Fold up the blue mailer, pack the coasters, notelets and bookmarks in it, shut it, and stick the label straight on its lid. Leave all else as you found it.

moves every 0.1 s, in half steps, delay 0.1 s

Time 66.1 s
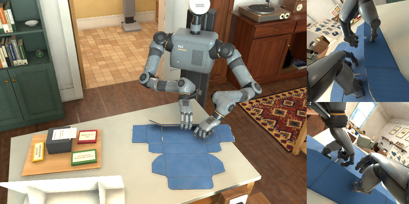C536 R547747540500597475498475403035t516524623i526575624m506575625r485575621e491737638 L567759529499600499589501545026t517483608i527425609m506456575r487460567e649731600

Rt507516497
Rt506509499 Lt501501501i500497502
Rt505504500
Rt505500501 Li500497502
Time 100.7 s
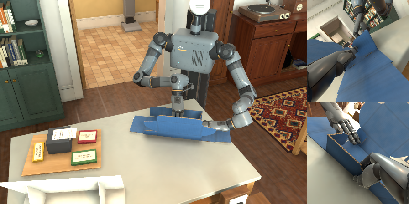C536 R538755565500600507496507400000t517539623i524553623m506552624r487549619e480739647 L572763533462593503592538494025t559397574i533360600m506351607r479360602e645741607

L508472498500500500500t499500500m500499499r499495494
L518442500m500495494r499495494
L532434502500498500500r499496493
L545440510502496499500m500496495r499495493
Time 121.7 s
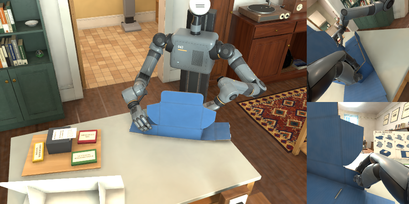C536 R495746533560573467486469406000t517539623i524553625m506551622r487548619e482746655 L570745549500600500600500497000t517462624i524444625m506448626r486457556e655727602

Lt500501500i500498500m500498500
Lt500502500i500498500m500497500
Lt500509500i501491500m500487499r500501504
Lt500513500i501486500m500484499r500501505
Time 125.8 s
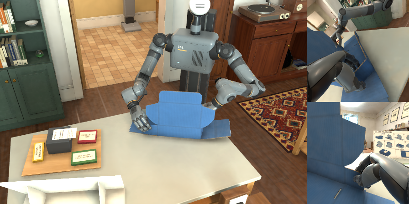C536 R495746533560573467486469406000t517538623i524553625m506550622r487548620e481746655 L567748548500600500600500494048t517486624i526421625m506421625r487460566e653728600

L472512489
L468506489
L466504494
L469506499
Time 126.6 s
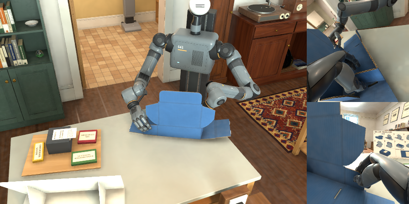C536 R495746533560573467486469406000t517538623i524553625m506550622r487548620e481746655 L554751548500600500600500494048t517486624i526421625m506421625r487460566e644729596

L487502504t499499500
hold
hold
L504498498t500499500
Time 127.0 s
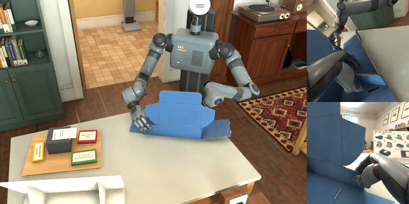C536 R495746533560573467486469406000t517538623i524553625m506550622r487548620e481746655 L552751548500600500600500494048t516486624i526421625m506421625r487460566e643729596

L520488495
L539476493
L543464493
L539452494
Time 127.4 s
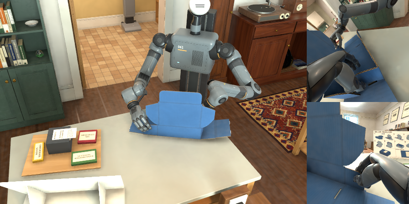C536 R495746533560573467486469406000t517538623i524553625m506550622r487548620e481746655 L559746547500600500600500494048t516485624i526421625m506421625r487460566e647727596

L528436498
Rt503530485i498473485r500498499 L521426503501498502500
L545450505500494509500
L575486504499492516500
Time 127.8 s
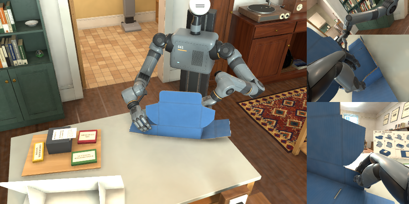C536 R495746533560573467486469406000t517538623i524553625m506550622r487548620e481746655 L567733547497600499600503497048t516485624i526421625m506421625r487460566e652723597

L593512504500490518500
L597526503501492517500
L597532503501492515500
L597536503499492512500
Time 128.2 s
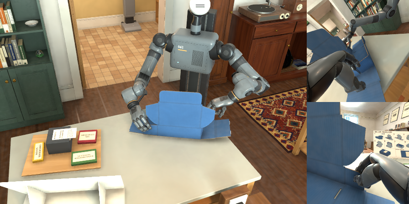C536 R495746533560573467486469406000t517538623i524553625m506550622r487548620e481746655 L590738548482598498598518504048t516485624i526421625m506421625r487460566e665729613

L597536503501494511500
L596538501501494511500
L596538501501494511500
L594538502501494511500
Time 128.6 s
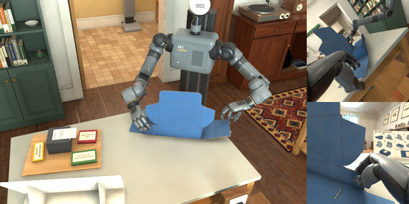C536 R495746533560573467486469406000t517538623i524553625m506550622r487548620e481746655 L608745548474597496596526508048t516485624i526421625m506421625r487460566e671733628

L595538503501494511500
L597536503501494511500
L597536503501494511500
L588532502501494511500
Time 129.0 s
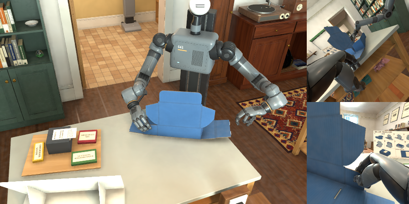C536 R495746533560573467486469406000t517538623i524553625m506550622r487548620e481746655 L630752549465594495593535513048t516485624i526421625m506421625r487460566e672736637

L552520502
L515508499
hold
hold
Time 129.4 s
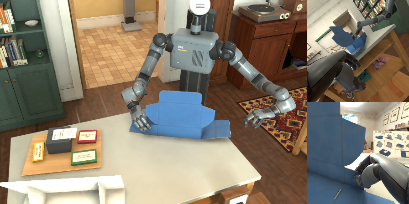C536 R495746533560573467486469406000t517538623i524553625m506550622r487548620e481746655 L636755549463593494592538515048t516485624i526421625m506421625r487460566e672736638

L500500500500500500500
hold
Lt505498500i500496500
Lt530483498i502480499m500488502r500501507
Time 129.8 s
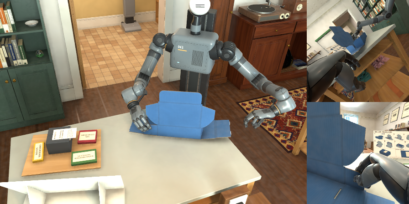C536 R495746533560573467486469406000t517538623i524553625m506550622r487548620e481746655 L636755549463593494592538514048t517485624i527421625m506421625r487460566e672736638

Lt550461486i504460491m500462499r500492533
Lt549441469i506448478m500441488r497451552
Lt521433457i505458475m500444478r492407532
Lt491445462i503477482m500465478r492408501
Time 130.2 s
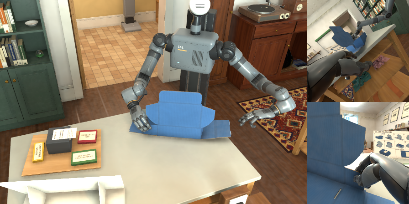C536 R495746533560573467486469406000t517538623i524553625m506550622r487548620e481746655 L636755549463593494592538515047t577429596i532368607m506364616r484416621e672736638

Lt485470479i501490490m500485487
L499500498m500494493r498482486
Lt494496498m500497497r499495494
L496514500i500499499r499495494
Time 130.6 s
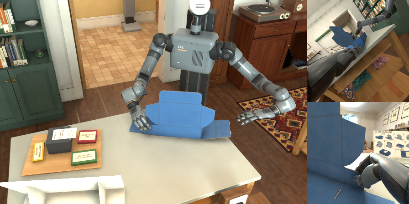C536 R495746533560573467486469406000t517538623i524553625m506550622r487548620e481746655 L636755549463593494592538515029t561399575i533358597m506348602r479360602e672736638

L489542501500498500500
L482558500
L476560500500496500500
L468546502
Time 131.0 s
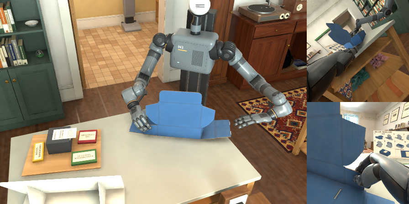C536 R495746533560573467486469406000t517538623i524553625m506550622r487548620e481746655 L633766549463593494591538516028t559397574i533357597m506347601r478356597e669740640

L456530505500498500500
L449514504499498498500
L448502503
L455492495
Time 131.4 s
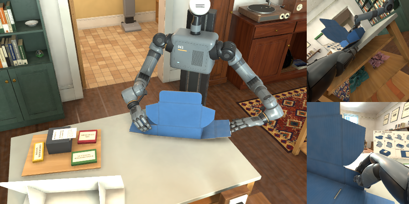C536 R495746533560573467486469406000t517538623i524553625m506550622r487548620e481746655 L622770550464593493591537517028t559397574i533357597m506347601r478356597e667743642

L471484485
L479466479
L476444478
Rt503529486i498472484r500498499 L465430481
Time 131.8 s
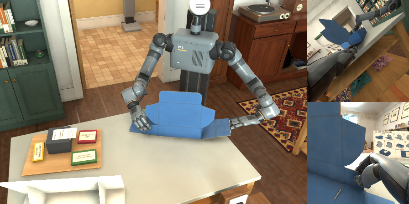C536 R495746533560573467486469406000t517538623i524553625m506550622r487548620e481746655 L616762546464593493591537517028t559397574i533357597m506347602r478356597e666742637

L455426488
L447432492
L442444494
L442458494501504502500m500499499
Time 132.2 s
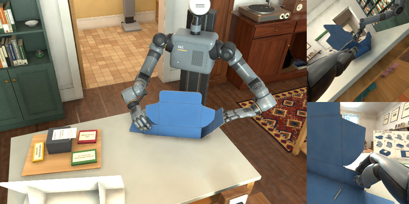C536 R495746533560573467486469406000t517538623i524552625m506550622r487547620e481746655 L605747545464593493591537517028t559397574i533357597m506348602r478356597e666739630

L442470494501506502500
L455482495
Lm500499498
hold
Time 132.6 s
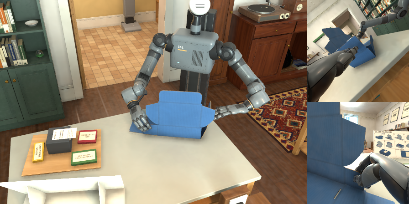C536 R495746533560573467486469406000t517538623i524552625m506550622r487547620e481746655 L596743544463593494592537515028t559397574i533357597m506348602r478356597e664739625

hold
L497500499m500499499
L497500499m500498499
R502510499 L499502498
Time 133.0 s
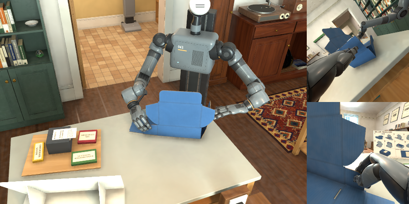C536 R495746533560573467486469406000t517538623i524552625m506550622r487547620e481746655 L596743544463593494591538515028t559397574i533357597m506347602r478356597e664739625

Re502492504 Le502490504
Re503486505 Lm500501500e501484506
Re503484507 Lm500502502e499482507
R500512500e505482506 Lm500501500e497482508
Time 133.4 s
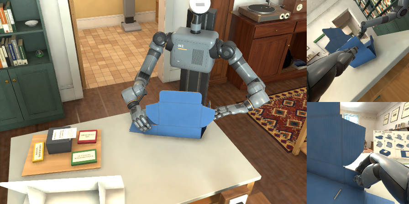C536 R495746533560573467486469406000t517538623i524552625m506550622r487547620e482743656 L596743544463593494591538515028t559397574i533357597m506348602r478356597e664736626

Re505478506 Lm500498498e495478509
Re507474505 Lm500498497e495476509
Re507472505 Lm500498497e495474509
Re507470505 Le495472509
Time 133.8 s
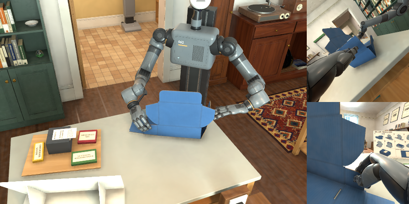C536 R495746533560573467487469406000t517538623i524552625m506550622r487547620e483737657 L596743544463593494591538515028t559397574i533357597m506347601r478356597e663731628

Re507468505 L500502500m500499499e495470509
Re507466505 Lm500498498e494470510
Re506464504 L499502498m500499499e493468508
Re508464503 Lm500499500e495468507
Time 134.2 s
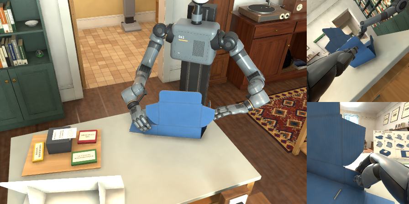C536 R495746533560573467487469406000t517538623i524552625m506550622r487547620e484730658 L596743544463593494591538515028t559397574i533357597m506346600r478356597e662724630

Re507464501 Le494468505
Re507464501 Le492468506
Re506462499 Lm500499499e492468506
Re506462499 Le493466503
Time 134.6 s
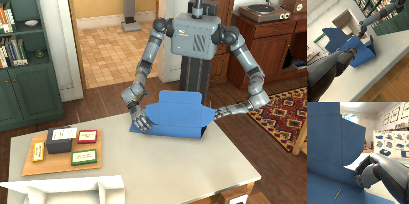C536 R495746533560573467486469406000t517538623i524552625m506550622r487547620e485721658 L596743544463593494591538515028t559397574i533357597m506346601r478356597e660717631

Re507462497 Lm500499499e493468503
Re507466497 Le493472503
R500510500e505474497 Le494478501
Re503480496 Le496484500
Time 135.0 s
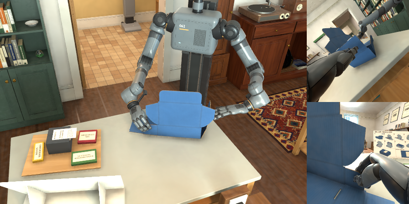C536 R495746533560573467486469406000t517538623i524552625m506550622r487547620e486714658 L596743544463593494591538515029t559397574i533357597m506346601r478356597e659711632

Re503484496 Lm500500499e497486499
L499498498m500500498
hold
Lm500501499
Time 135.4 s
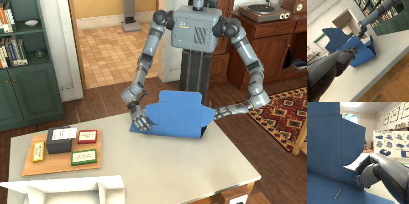C536 R495746533560573467486469406000t517538623i524552625m506550622r487548620e487712657 L596743544463593494591538515028t559397574i533357597m506347600r478356597e658709632

hold
Lm500501501
Lm500499500
Lm500500501
Lt502501500i500501501m500496496
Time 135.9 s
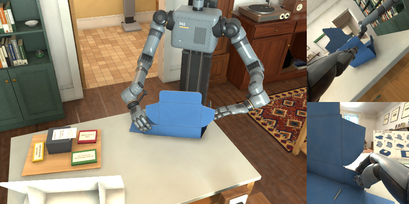C536 R495746533560573467486469406000t517538623i524552625m506550622r487548620e487712657 L596743544463593494591538515028t559397574i533357597m506347600r478356597e658709632

Lt517516510i499508509m500502503r501507507
Lt521544528i498516515m500516514r504542523
Lt503573544i496531523m500529520r508586509
Lt462590542i497524517m500533519r508591471
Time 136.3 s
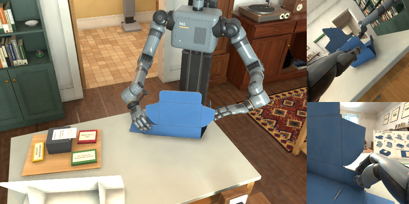C536 R495746533560573467486469406000t517538623i524552625m506550622r487548620e487712657 L596743544463593494591538515043t578422591i532369608m506356609r481381615e658709632

Lt445575524i498515509m500529511r504559450
L497500499500502500500t453543507i499510505m500521506r501521462
Lt477523497m500515503r500504486
Lt488510497m500510501r500501494
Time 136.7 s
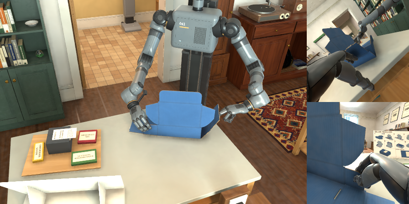C536 R495746533560573467486469406000t517538623i524552625m506550622r487548620e487712657 L596743544463593494591538514096t525505624i529392623m506392625r487459571e658709632

L495496494501506502500t493497500i499505502m500506500
L482482482500518509500t495495501i499509501
L471470476498526514500t498497501m500504499
L466468481499524512500t500497500
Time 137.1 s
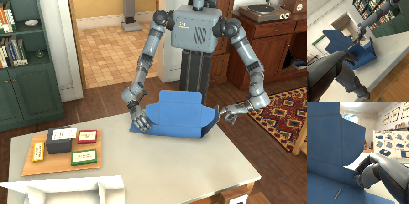C536 R495746533560573467486469406000t517538623i524552625m506550622r487548620e487712657 L594740542458591497590542506089t517507624i528401625m506400625r487460567e655708625

L464472490500518509500t500491501i500500501m500503500r500500499
L466478498501512506500t500481502i500505502m500506501r500500497
R500510500 L466482503501508502500t500500499i500501500m500499500r500500499
L463484506501506502500t500505499r500500501
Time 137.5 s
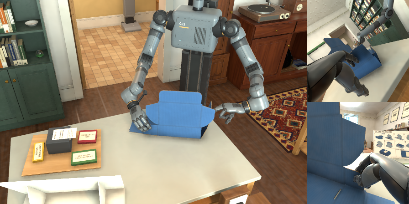C536 R495746533560573467486469406000t517538623i524552625m506550622r487548620e487712657 L586734541453588503588548494072t517495625i528405626m506407625r487460565e652707619

L464488508501506502500m500494499
L464494508
L464498508499500503500
L466504507t500501500m500498500
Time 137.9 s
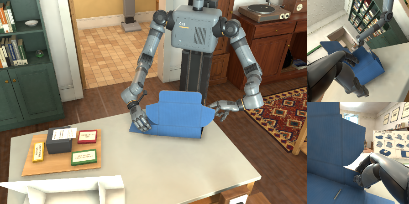C536 R495746533560573467486469406000t517538623i524552625m506550622r487548620e487712657 L578732543452587505587548492083t517503624i528404625m506402624r487460567e650708618

L469508508501498502500m500501500
L469512510501496502500i500498500
L471516509501492502500
L471518509499490503500i500496499
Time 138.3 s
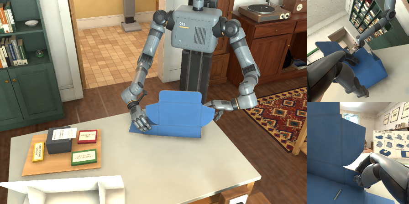C536 R495746533560573467487469406000t517538623i524552625m506550622r487548620e487711657 L572733545450587504586550494083t517504624i528406625m506402624r487460567e648710621

L477516509499492503500
L488510503500496500500i500496499
hold
Li500499500
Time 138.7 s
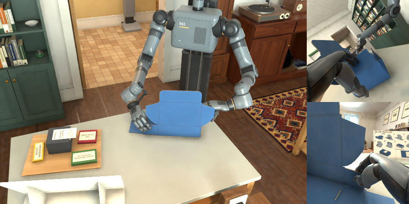C536 R495746533560573467487469406000t517538623i524552625m506550622r487548620e487711657 L569735546448586501586552497084t517504624i528401624m506404624r487460567e647712623

Li500502500m500498501
Le509488496
L498504496e532472487
L498504496m500497501e548460479
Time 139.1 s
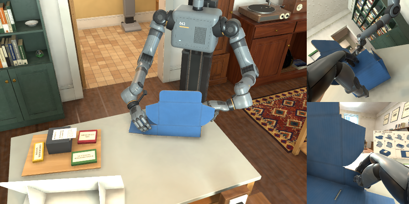C536 R495746533560573467487469406000t517538623i524552625m506550622r487548620e487711657 L568735546448586501586552497083t517504624i528403624m506404625r487460567e650709622

Lm500497500e549454477
Le543450475
L496500497e538450473
Le532450474
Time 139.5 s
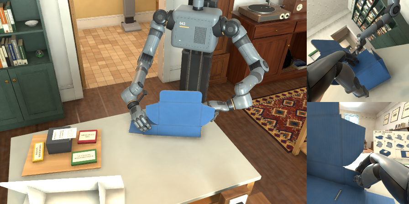C536 R495746533560573467487469406000t517538623i524552625m506550622r487548620e487711657 L568735546449586501586551498084t517504624i528403624m506403625r487460567e660699616

R500512500 L498502501499492498500t500504500i500496501m500493500e532456489
R500518500 L500504509499478498500e539470517
R501520502 L501504515501466497500i500498500m500493500
L500502518501462497500
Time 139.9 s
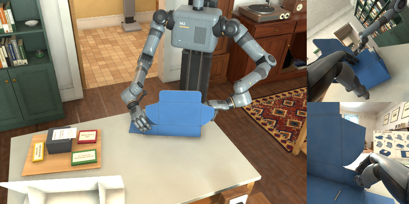C536 R495746533560573467487469406000t517538623i524552625m506551622r487548620e487711657 L569736548450586494586550511093t516507624i529399625m506397625r487460567e668691618

L498502514499464498500m500499500
L497504512499470498500m500503500
L498504510499474498500e521478516
L494504512501474497500m500503500e505520538
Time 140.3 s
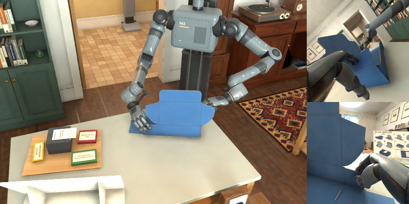C536 R495746533560573467486469406000t517538623i524552625m506550622r487548620e487711657 L569736552455587481581549533093t516507624i529398624m506398625r487460567e675685623

L492502515502474499500e484572568
L493502514500472500500e462600591
L494504512499466498500i500501500e438608603
L494506512500462496500
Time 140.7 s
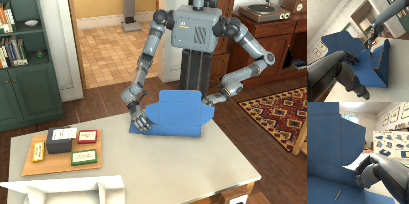C536 R495746533560573467487469406000t517538623i524552625m506551622r487548620e487711657 L568735555458587473572549548092t516507624i529399624m506399625r487460567e668703641

L493506512500460496500
L490506511501460497500i500502501
Rr500496498 L487508511501460497500
L487508511501460497500e384538582
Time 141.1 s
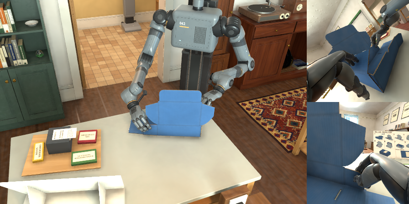C536 R495746533560573467486469406000t517538623i524552625m506551622r487548620e487711657 L566735558468587462556549567092t516507624i529399625m506399625r487460567e646718662

L486508509501460497500e399520566
L486508507501460497500e412508553
L486508507501460497500e417502544
L486508507501462497500e426500535
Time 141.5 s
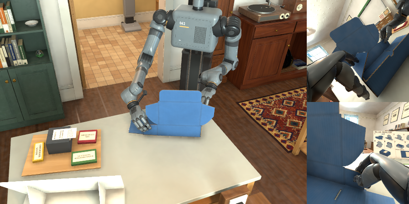C536 R495746533560573467486468406000t517538623i524552625m506551622r487548620e487711657 L563735560482587454531549581092t516507624i529399625m506399625r487460567e626721675

L488506503501476497500e454498520
hold
L500508496i500501500
hold
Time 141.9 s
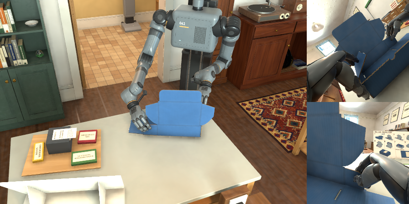C536 R495746533560573467486468406000t517538623i524552625m506551622r487548620e487711657 L562735561486587453526549583092t516507624i529399625m506399625r487460567e621721678

L500506496502498499500t500498500i500503500m500502500
L496504495500492500500t500492500i499508500m500508500e491500500
L491504495498486501500t500492501i499507501m500501500e485500501
L491506495496484500500t500491501m500504500r500500499e485500501
